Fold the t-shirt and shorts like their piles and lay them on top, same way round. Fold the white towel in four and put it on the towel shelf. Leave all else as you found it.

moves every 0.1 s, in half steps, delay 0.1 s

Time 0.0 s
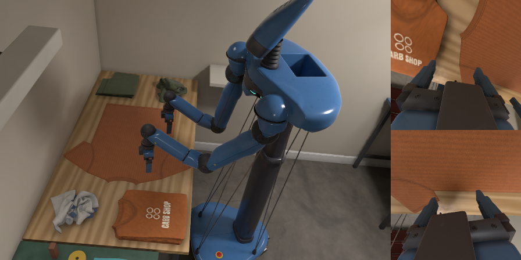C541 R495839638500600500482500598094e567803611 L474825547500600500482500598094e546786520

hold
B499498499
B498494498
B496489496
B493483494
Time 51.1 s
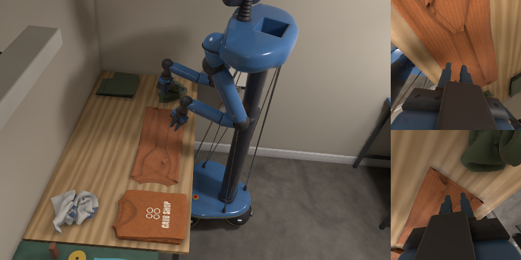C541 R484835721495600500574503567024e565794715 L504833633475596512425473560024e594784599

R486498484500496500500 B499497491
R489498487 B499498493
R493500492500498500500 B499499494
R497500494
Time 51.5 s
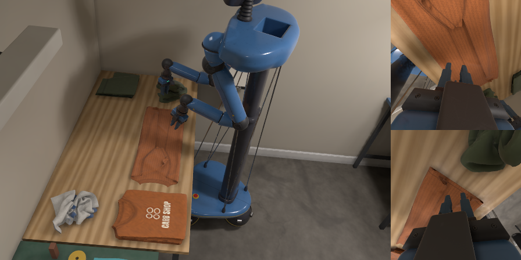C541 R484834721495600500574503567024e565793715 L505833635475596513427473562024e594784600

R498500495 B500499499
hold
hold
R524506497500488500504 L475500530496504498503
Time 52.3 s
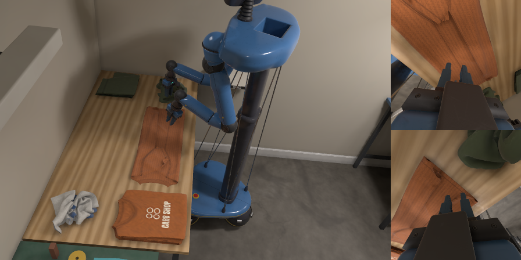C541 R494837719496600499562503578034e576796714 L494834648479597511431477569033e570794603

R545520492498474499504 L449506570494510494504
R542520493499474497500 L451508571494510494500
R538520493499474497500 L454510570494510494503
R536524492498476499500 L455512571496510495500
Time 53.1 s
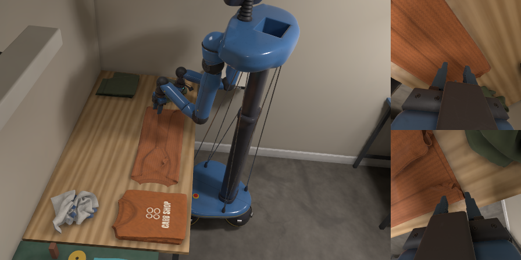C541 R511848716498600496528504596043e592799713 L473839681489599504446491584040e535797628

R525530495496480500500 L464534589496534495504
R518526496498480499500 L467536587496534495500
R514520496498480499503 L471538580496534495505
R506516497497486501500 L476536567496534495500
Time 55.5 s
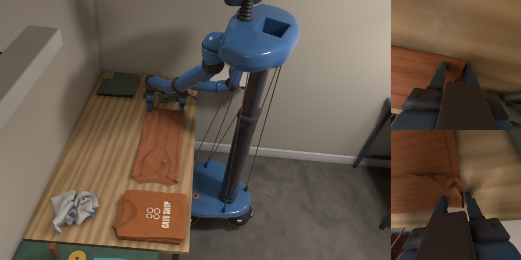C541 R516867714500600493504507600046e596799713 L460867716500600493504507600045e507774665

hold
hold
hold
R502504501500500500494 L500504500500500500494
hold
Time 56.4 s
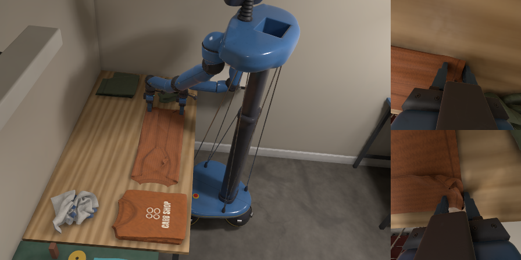C541 R516867713499600492504508600040e596799713 L460867716500600493504507600039e507774665

R502504501503500499495 L501506498500500500495
R501504498 L500504496
R500506496500500500494 L500506496501500498494
R500506496 L499506493
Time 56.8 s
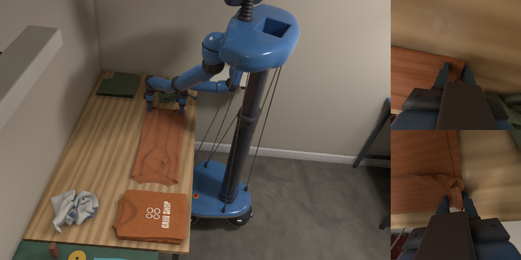C541 R516867713499600493504507600029e596799713 L460867715500600492504508600029e507774665

R500506496501500498495 L499506493502500501495
R501506494 L499506493
R501506494501500498494 L501506494500500500494
R501506494 L500506491
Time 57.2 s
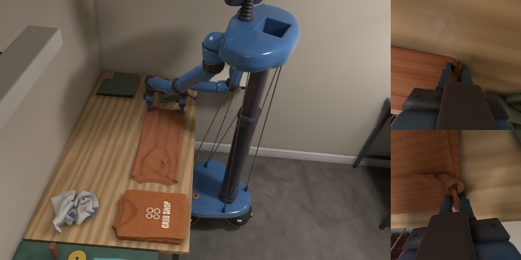C541 R516867712500600493504507600018e596799713 L460867714500600493503507600018e508776663

R501506494500500500495 L500506491500502500495
R501506494 L500506491
R501506494501500498493 L502508492500500500493
R501506494501500498493 L502506492500500500493
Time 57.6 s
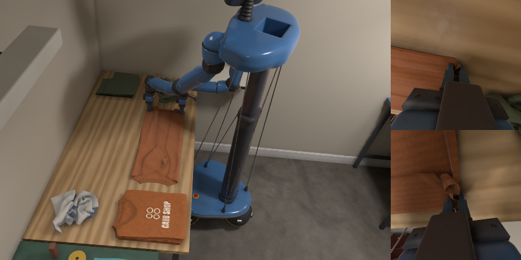C541 R516867711499600492504508600009e596799713 L460867713499600493504507600009e509777662

R501508494 L500508491
R502506492 L499508488
R502506492
hold
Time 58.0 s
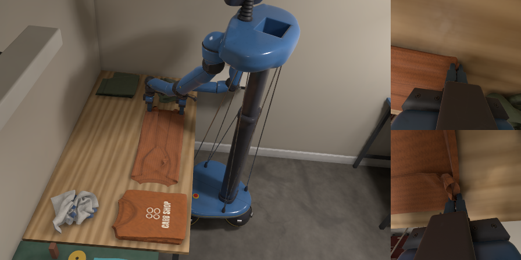C541 R516867709499600493504507600007e596799713 L460867711499600493504507600006e510779660

L501508494
hold
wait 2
R502492496501500503500 L501492494501500503500
R501476494503500506500 L500478491502500505500
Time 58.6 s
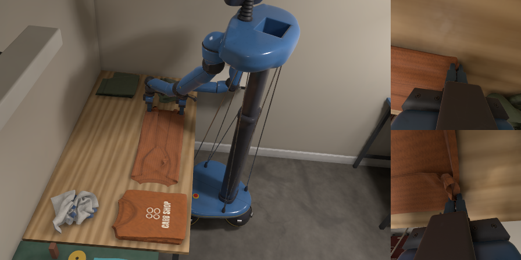C541 R516866709499600493504507600007e597799713 L460866711499600493504507600006e511780658

R500466491503500506500 L500466491503500506500
R502462488503502506500 L501462489503500506500
R500460487505502507500 L500460487503500506500
R500462487505500507500 L501460485505500507500
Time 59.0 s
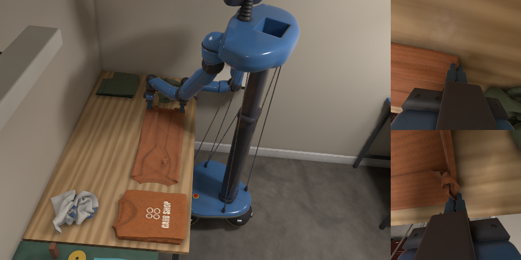C541 R516859707494600496504504600007e599799713 L460859709494600496504504600006e515785653

R500462484505500507500 L500462484504500509500
R498458483504500509500 L499460481504500509500
R498458478506500510500 L499458477506500510500
R501458473506500510500 L500458475508500511500
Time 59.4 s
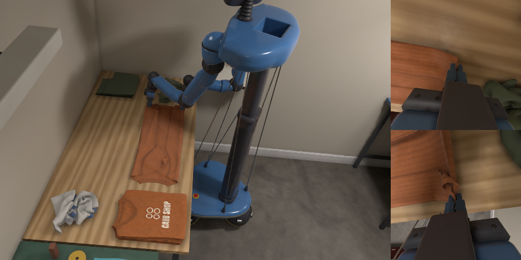C541 R516849702486599501504500600007e603799714 L460849704486599501504500600006e522791645

R500456470506500510500 L499456472506500510500
R499454468508500511500 L499456468506500510500
R499454463506500510500 L499456463506502510500
R498454461506502510500 L498454461506500510500
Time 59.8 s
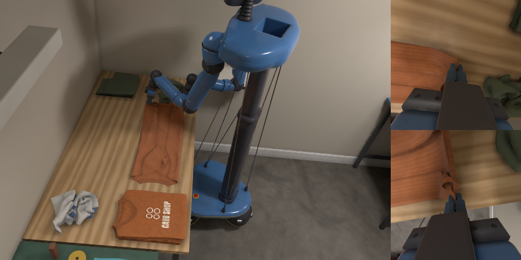C541 R516840696479598506504495600007e604798715 L460840698480598506504495600006e526793639

R497452458506502510500 L497452458506500510500
R499452454507500508500 L498452456505500512500
R499452452507500508500 L498452453505500512500
R498452453506500510500 L497454455506500510500
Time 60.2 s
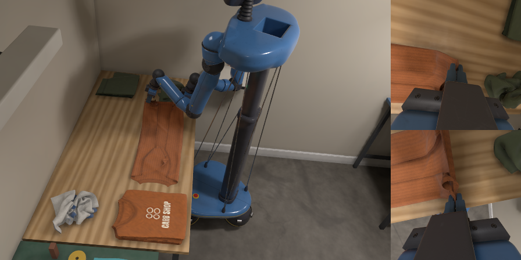C541 R516829687472595511505490599007e601799714 L459829689472595510505491599006e532796632

R499470472 L499472472
L500492491
hold
hold
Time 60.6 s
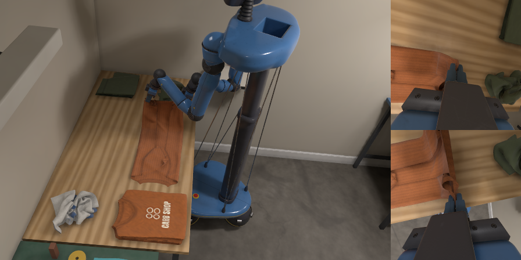C541 R515824681468594513506488599007e597799713 L459824683469594513506489599006e535797628

hold
hold
hold
hold
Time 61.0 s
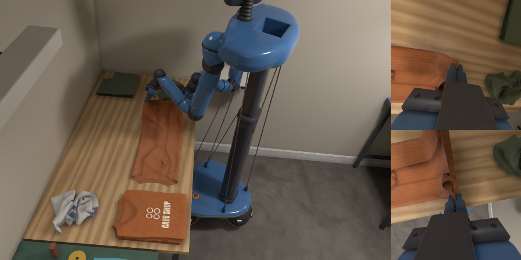C541 R515824682469594513506489599007e597799713 L459824684469594512506489599006e534797628

hold
hold
B499503500
B496508500
L499498497502500501500 B493514500
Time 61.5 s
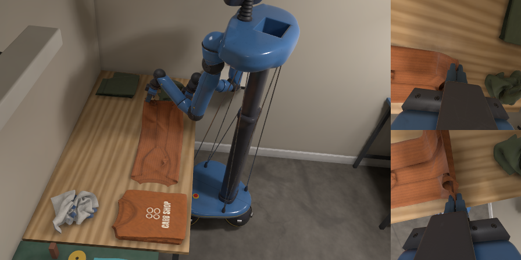C541 R515824681469594512506489599007e597799712 L459824684469594512506489599006e534797628

L501498494 B491519500
R502498492502500501500 B489524500
B487529500
B485533500
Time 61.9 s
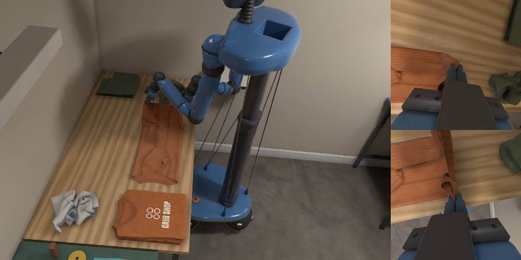C541 R515824672468594513506489599007e597799703 L459824674468594513506488599006e534797619

B483536499
B482539499
B481542500
B480543500
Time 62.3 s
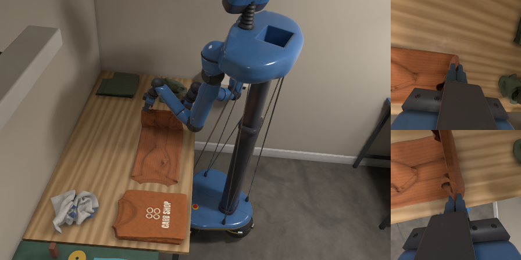C541 R514824652468594513506489599007e596799680 L458824655468594513506488599006e533797596

B479544500
B479545500
B479545500
B480544500
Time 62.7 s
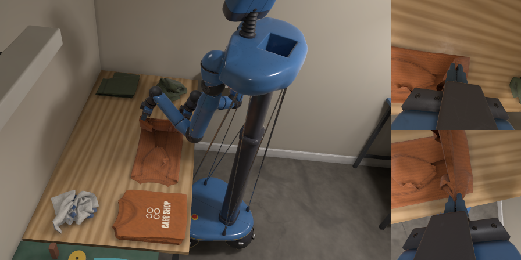C541 R513824633468594513506488599007e595799664 L457824635468594513506488599006e532797579

B481543500
B482540500
R499500502 B482537500
B484534500
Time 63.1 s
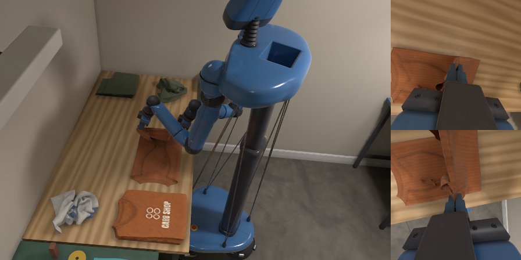C541 R512824611468594513506488599007e594799643 L456824614468594513506488599006e531797558

B486530500
B488526500
B490521500
B493516500
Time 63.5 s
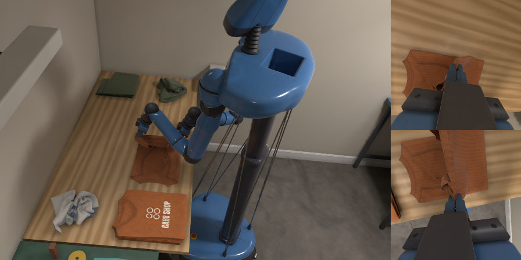C541 R511824596468594513506488599007e593799628 L455824598468594513506488599006e531797543

B495511500
B497506500
hold
hold
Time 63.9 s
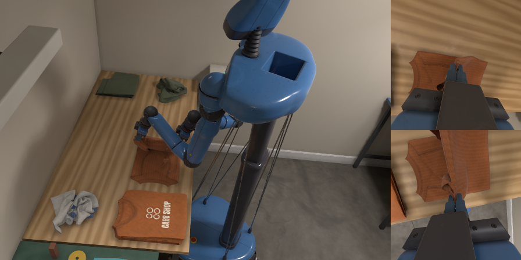C541 R511824590468594513506488599007e593799622 L455824593468594513506488599006e530797537

hold
hold
hold
hold
